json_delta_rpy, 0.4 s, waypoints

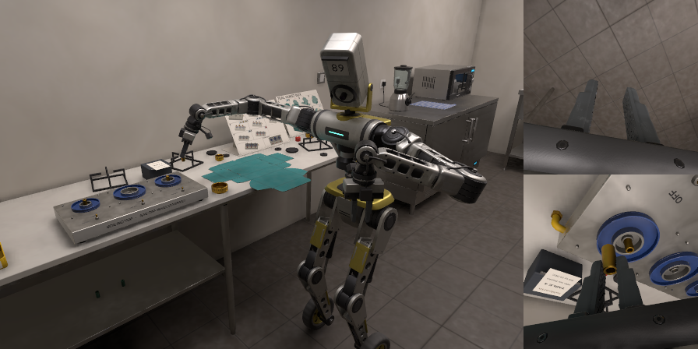R 496 -569 183, 34 -23 -91, 57 82 0, 14. L 330 302 163, 0 0 -100, -77 63 0, 30. Base. Camera 1143 897 702, -55 -74 -37, -80 61 -3

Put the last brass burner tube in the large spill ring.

{"right": {"position": {"x": -1.6, "y": -0.8, "z": 0.0}, "rotation": {"roll": 0.1, "pitch": -0.1, "yaw": 0.0}, "grip": 0.00}, "left": {"position": {"x": 0.4, "y": -0.4, "z": 0.0}, "rotation": {"roll": 0.1, "pitch": 0.0, "yaw": 0.0}}, "base": {"forward": 0.0, "left": 0.0, "turn_left": 3.5}}
